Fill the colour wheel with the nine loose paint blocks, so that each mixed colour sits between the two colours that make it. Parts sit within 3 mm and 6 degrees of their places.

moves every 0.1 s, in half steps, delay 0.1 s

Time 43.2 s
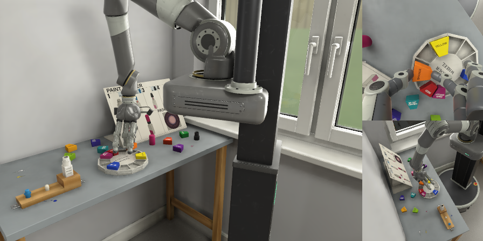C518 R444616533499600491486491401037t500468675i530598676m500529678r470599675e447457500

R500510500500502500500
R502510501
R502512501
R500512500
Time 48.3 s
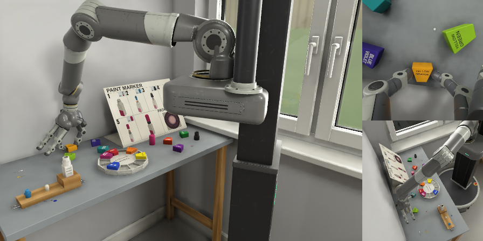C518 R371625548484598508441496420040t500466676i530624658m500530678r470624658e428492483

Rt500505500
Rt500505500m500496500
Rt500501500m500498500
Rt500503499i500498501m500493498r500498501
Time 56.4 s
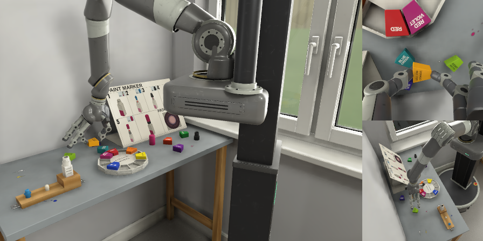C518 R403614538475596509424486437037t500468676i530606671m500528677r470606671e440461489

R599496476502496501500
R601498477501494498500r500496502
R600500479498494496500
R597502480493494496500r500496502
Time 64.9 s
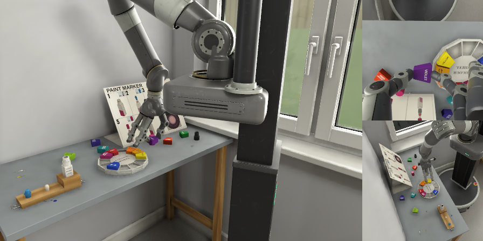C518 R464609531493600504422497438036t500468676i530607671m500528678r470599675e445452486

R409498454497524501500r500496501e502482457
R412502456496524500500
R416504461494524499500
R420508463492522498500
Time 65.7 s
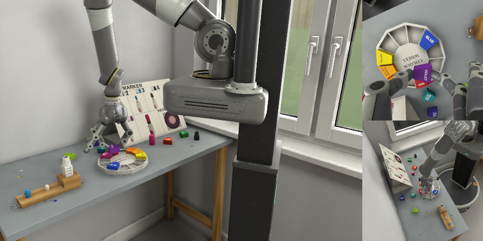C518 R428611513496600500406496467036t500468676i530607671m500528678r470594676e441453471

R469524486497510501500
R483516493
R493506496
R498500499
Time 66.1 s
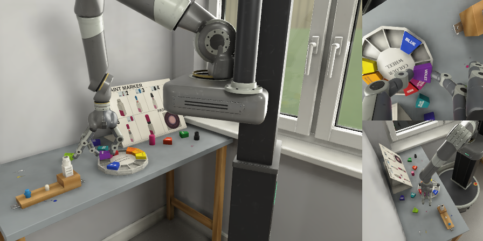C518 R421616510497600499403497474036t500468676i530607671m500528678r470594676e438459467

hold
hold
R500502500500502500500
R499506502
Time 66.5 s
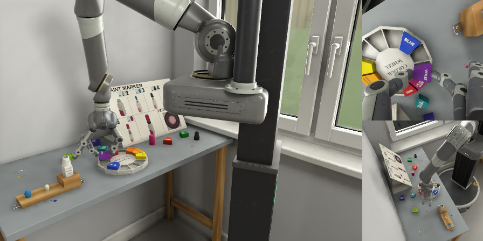C518 R421616510496600499403496475036t500468676i530607671m500528678r470594676e438459468

R499510502
R499512502500502500500
R501512503
R501510503
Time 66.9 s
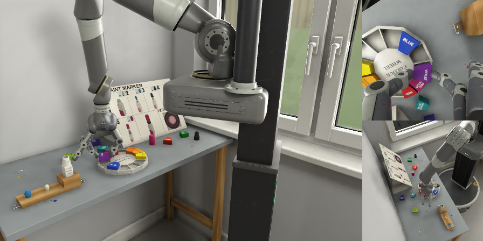C518 R421618510496600499403496476036t500468676i530607671m500528678r470594676e437461469

R502510501
R500510500
R500510500
R500510500
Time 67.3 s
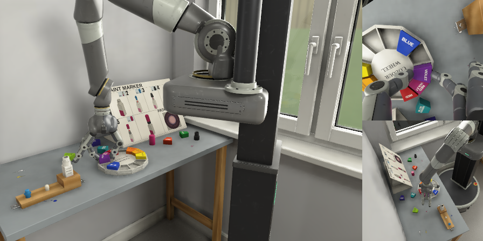C518 R421620510496600499403496476036t500468676i530607671m500528678r470594676e436463469

hold
R500500500
hold
hold
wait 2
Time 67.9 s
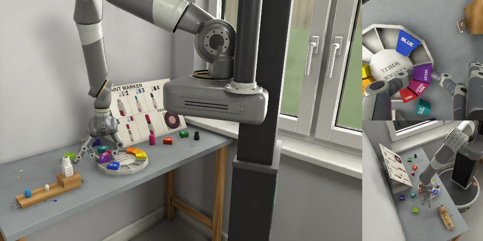C518 R421621510497600499403496476037t500468675i530607671m500529678r470594676e436463470

hold
Rt500508498m500487496
Rt500503500m500494499
Rt500499500m500501500
Rt500498500m500502500
Rt500497500m500503500
Rt500495500m500503500
Rt500495500i500501499m500504500r500502499
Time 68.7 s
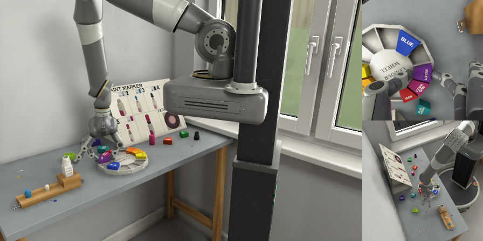C518 R421621510497600499403496476042t500466675i530607671m500532678r470594676e436463470

Rt500495500
Rt500496500
hold
R500498500t500495500i500504498m500502500r500506497
R498480499t500493500i500510493m500504499r500517491
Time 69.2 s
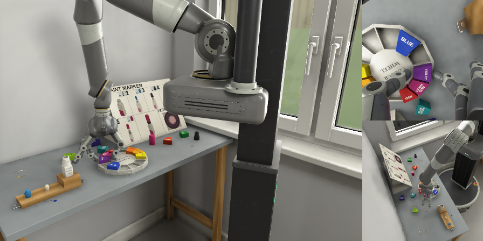C518 R421621510497600499403496476050t500462675i530608670m500535678r470596675e436463470

R496454500t500496500i500512491r500518490
R474440508503498502500t500499501i500510492m500503500r500520487
R450438519507496504500i500506495
R429450535509494505500t500501500i500505496r500510492
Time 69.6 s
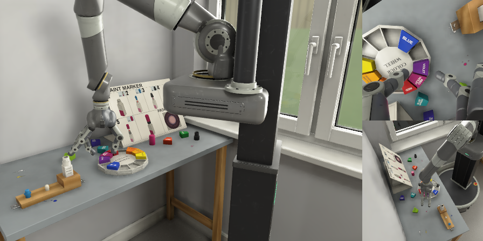C518 R417611511495600500403495475058t500457676i530618663m500539678r470617663e439456464

R420466551510492506500t500501500i500505496
R430482573510492506500i500504496
R446494589510492506500r500502498
R464504602509494505500
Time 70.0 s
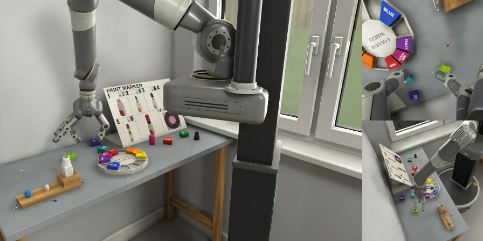C518 R402605522491599506405494470058t500458676i530623659m500539678r470623658e438459463

R479508608507494504500
R490512605505494503500
R496516599505496503500
R498522587505496503500
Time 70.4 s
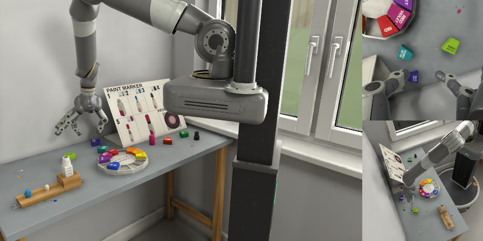C518 R397607548489599511407493464058t500458676i530624657m500539678r470624657e434469479

R499526573
R500528551
R502530533503498502500
R501520514
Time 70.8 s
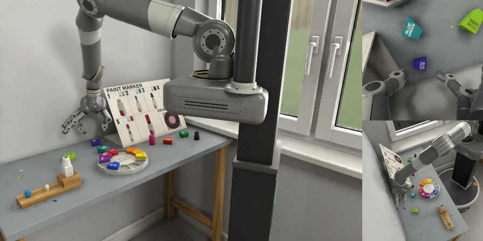C518 R397613562488598513408493462058t500458676i530624657m500539678r470624657e433477488

R500508504
hold
hold
R501514498t500503500m500497500
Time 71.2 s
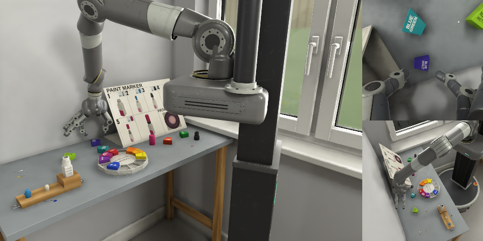C518 R397614563487598514408493462058t500458676i530624657m500539678r470624657e433478489

R501528498i500500501m500496499r500499501
R501536498t500506499i500495504m500491498r500497503
R501534498t500501500i500500501m500498500r500500501e499520518
R500528500t500505499i500499501m500494499r500498502e501514514
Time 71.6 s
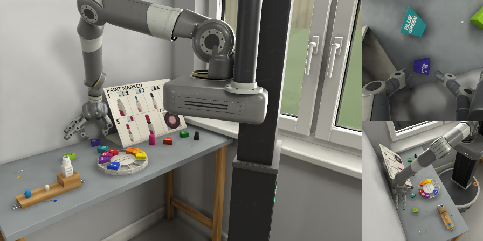C518 R397620563487598514408493462051t500461676i530625657m500535677r470624657e432481490

R499518502t500503500i500505496m500499501r500502499e499512509
R501510498t500504501m500496501e500506504
R501502498t500504501m500497501e499502502
Rt500504500m500496500
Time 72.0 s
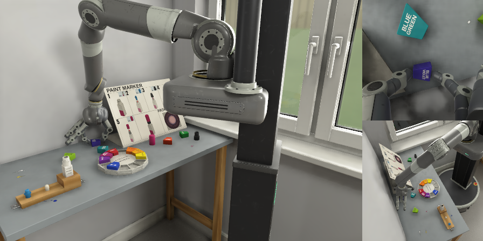C518 R397624563487598514408493462044t500465676i530623659m500532678r470624658e432484492

R500500500t500505500m500495500
Rt500502500m500498500
Rt500505499i500500499m500493498r500498502
Rt500508497i500496503m500488496r500493506
R500496500t500510497i500493506m500485495
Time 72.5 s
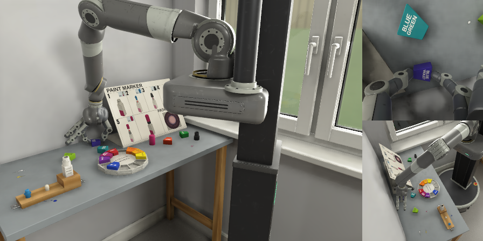C518 R397624563487598514408493462039t500467676i530622659m500529678r470625657e432484492

R501474498i500493506r500492506
R503450490500498500500t500510498i500494504m500485496r500492506
R514446460499496502500i500495504r500492506
R528454428499492502500i500496503r500492505
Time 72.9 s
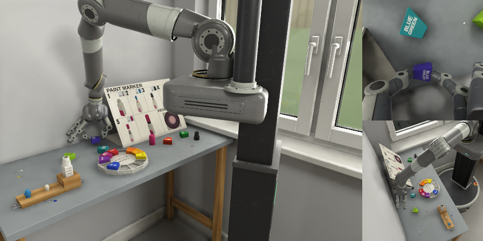C518 R397617561486598514408493461036t500468676i530611668m500528678r470614665e434475488

R535464407500490500500t500510497i500494504r500492505
R537474399502490501500i500497502r500492505
R540484399502488501500i500499500r500492505
R542488400500488500500i500499500r500493504
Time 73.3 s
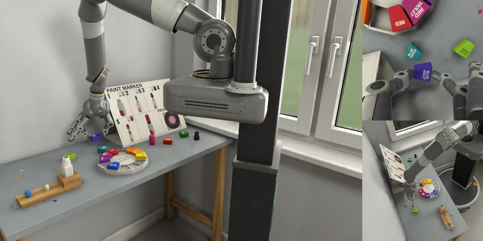C518 R405610541484598514412492454036t500469676i530606671m500528678r470605672e439459480

R539490405500488500500
R538494411500486500500i500495503m500484495
R542498416500484500500i500494503r500498501
R547502414499482497500
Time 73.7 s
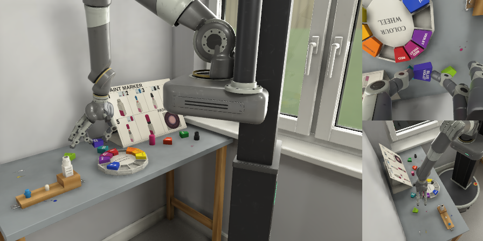C518 R414608520482598512417491445036t500469676i530604672m500529678r470599675e445449476

R547508419498480496500
R544518433498480496500i500496502r500498500
R535528456498482496500
R523534476499488497500e475540463
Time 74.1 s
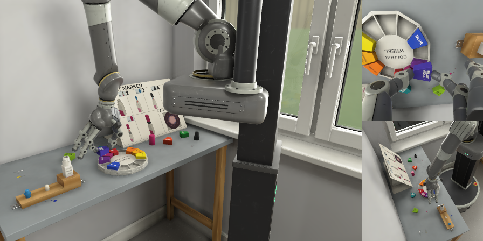C518 R423611504482598509426493434036t500469676i530599675m500529678r470597676e442451463

R511530488499494497500i500497501r500498501e480534475
Re492516491
R502502501
hold
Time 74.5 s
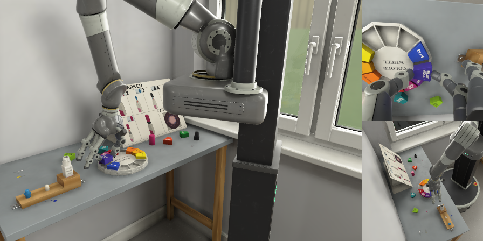C518 R426615501483598508428493431036t500469676i530595676m500529678r470595676e440456459

R500500500
R498502499
R500506500
R502510501
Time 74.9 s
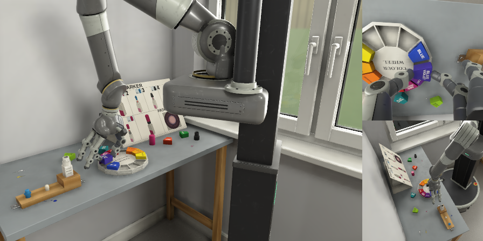C518 R426616501483598508428493431036t500469676i530595676m500529678r470594676e439457459

R502512501
R502512501
R503510499
R500510500
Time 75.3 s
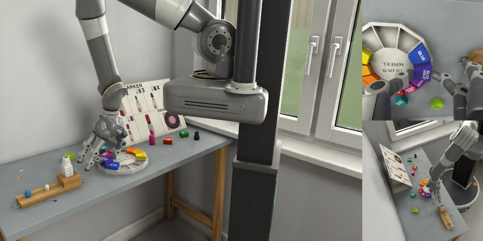C518 R426619502484598508428493431036t500469676i530595676m500529678r470594676e438459458

R500510500
R500510500
R500510500
hold
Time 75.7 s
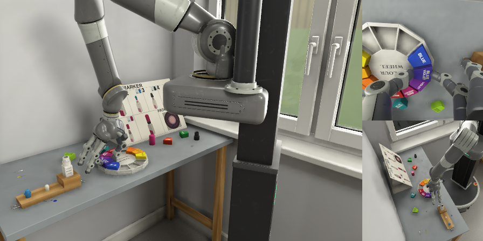C518 R426621501484598508428493431036t500469676i530595676m500529678r470594676e436462458

R500500500
hold
hold
hold
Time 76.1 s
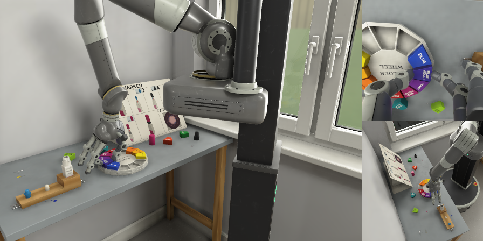C518 R426621501484598508428494431036t500469675i530595676m500529678r470594676e436462458

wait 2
Rt500506499m500490497
Rt500501500m500497500
Rt500499500m500501500
R500500500t500497500m500502500
Rt500496500m500503500
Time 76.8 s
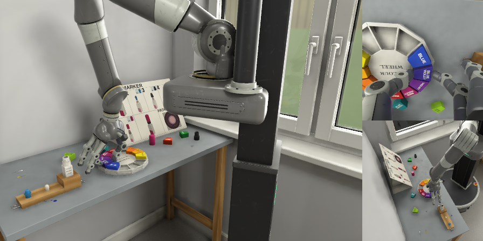C518 R426621501484598508428493431040t500468676i530595676m500531679r470594676e436461458

Rt500495500i500504498m500504500r500504498
Rt500494500i500516491m500504500r500516491
Rt500494500i500520489r500520489
Rt500495500i500520488r500520488
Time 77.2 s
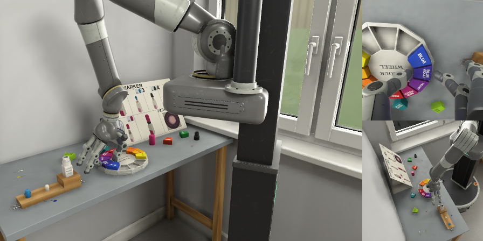C518 R426621501483598508428493431048t500463675i530607670m500535678r470607670e436461458

Ri500515489r500516489
R499494502t500493501i500510492m500504500r500510492
R498474503499502502500t500493501r500506494
R494458515497508501500t500497500
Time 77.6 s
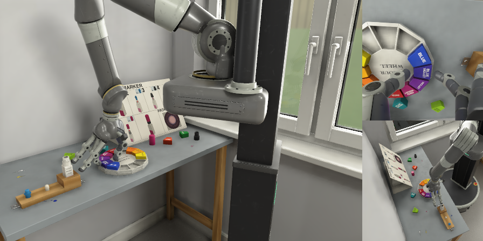C518 R426620502483598508428493431055t500458676i530620661m500537678r470621660e437461458

R485464542495522501500t500501500i500503497r500504496
R475476567492536502500e528466607
R473486570491536499500r500505496e528478611
R476492565491534499500i500503497r500505496e523492592
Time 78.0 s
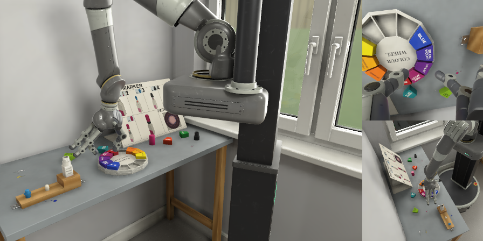C518 R422613512484598507416490446058t500457676i530622660m500539678r470621661e443452473

R477496560493532500500
R475498559491532499500e489522512
R474500561491534499500e472536481
R476502562492534498500e465546473
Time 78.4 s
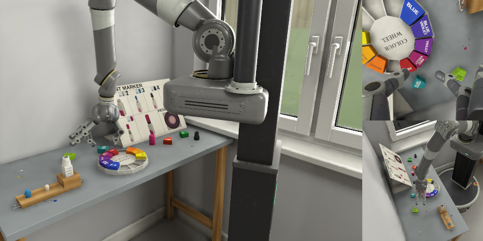C518 R416612527485599504405487473058t500458676i530622660m500539678r470624658e442455483

R477504563491534495500i500504496e469548489
R476506562491534495500e478544510
R481510553494528499500e485538519
R487514539496520500500e489532519
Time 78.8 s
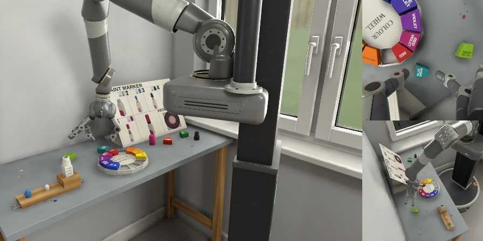C518 R411613539489599501401489495058t500458676i530622660m500539678r470624658e438463483

R492510518498510499500i500505496
hold
Ri500503497
hold
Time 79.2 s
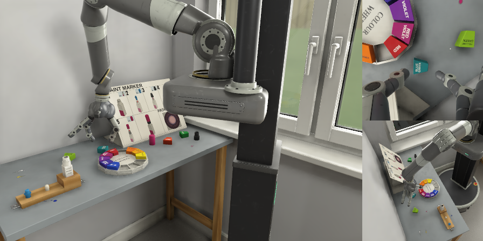C518 R410615543490599500401490502058t500458676i530625656m500539678r470624658e436468485

R500502500t500504500m500497500
R500514500t500503499i500499501m500495499r500501499
R500526500t500503500m500497500
R500534500500502500500t500502499m500497499
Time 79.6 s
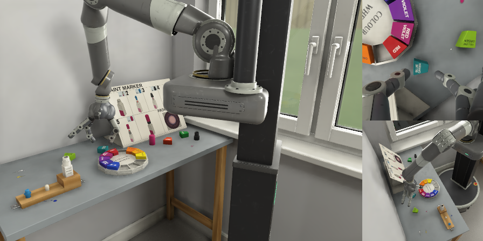C518 R410618543490599500401490502052t500461676i530625657m500535678r470623659e435470486

R498536499t500505499i500496503m500493498r500499500
R499530497t500501500i500500499m500498500r500502498
R500520500t500504500i500498502m500494500r500501499
R500510500t500504501i500503498m500498501r500505496
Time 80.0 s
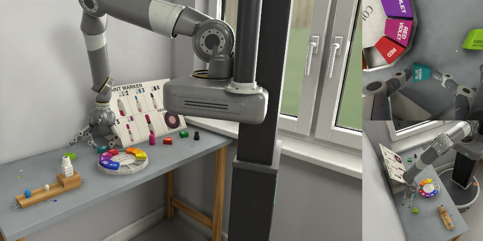C518 R410624543490599500401490503045t500463675i530623658m500532677r470620661e434475488

Rm500496501
Rt500504500m500496500
Rt500501500m500495500
Rt500502499m500497499
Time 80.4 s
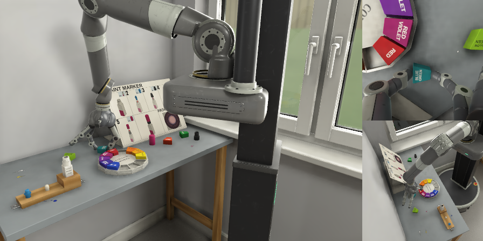C518 R410625543490599500401490503039t500466676i530625657m500528678r470624657e434475488

Rt500506498i500497503m500492497r500497502
Rt500510498i500493506m500487496r500493506
R500496500t500510498i500491508m500486496r500493506
R500478500t500510498i500492507r500492506
R502458497500502500500i500492506m500486496r500492506
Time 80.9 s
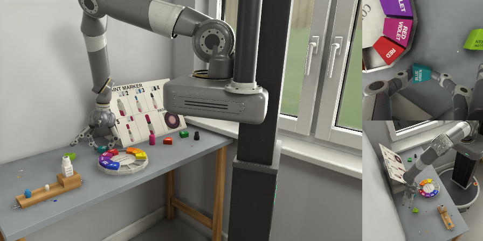C518 R410624542490599500401490503037t500467676i530618663m500527678r470618662e434473487

R515446481499516502500i500492506r500492506
R530444460501532503500i500494504r500492505
R543454442501546503500i500494504r500492505
R552468426501556505500i500497502r500492505
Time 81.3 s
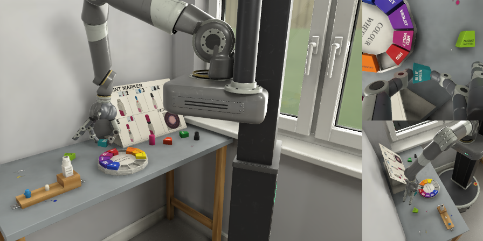C518 R413614538488599502402488515037t500468676i530610669m500528678r470610668e437464482

R555482421501562505500i500496502r500492505
R558490423498564503500
R559496421497562501500
R557500422495560497500i500496502r500499500
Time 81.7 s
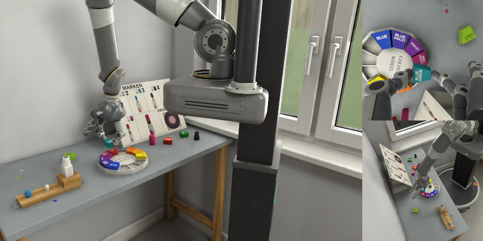C518 R427608520487599509424484563037t500468676i530604672m500528678r470600674e444449473

R555506425493560496500i500495503
R549512431494556494500
R544518440497546494500i500496502r500498501
R535522451499538495500i500499500r500496501
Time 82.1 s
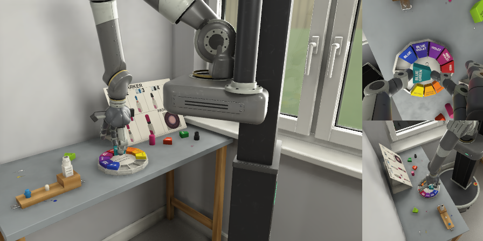C518 R438610504494599510458488590037t500468676i530600675m500528678r470599674e446447468

R525526464498528496500
R516528479498516499500i500499500r500497501
R508518491500506500500i500497501
R502506497500502500500
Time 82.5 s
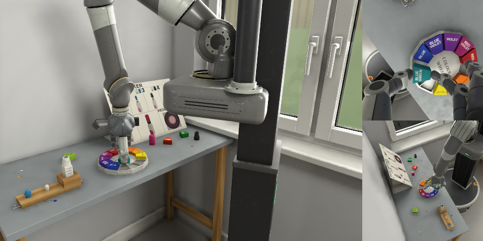C518 R443616497498599510475490596037t500468676i530598675m500528678r470595676e442452463

Ri500497501
hold
hold
R497504501
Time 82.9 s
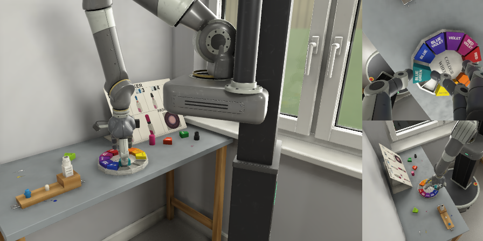C518 R443616497498599510476490596037t500468676i530595676m500528678r470595676e442452463

R497508501
R499510502500498500500
R499510502
R500510500e490516485
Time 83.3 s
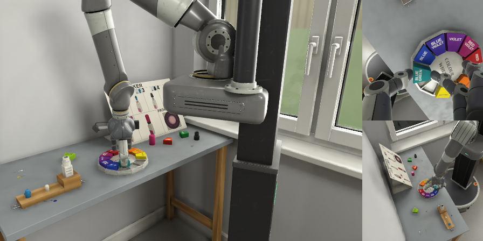C518 R443618497498599510475490596037t500468676i530595676m500528678r470595676e440454463

R500510500e490516485
R500510500e492514491
R500510500e494514494
R500510500
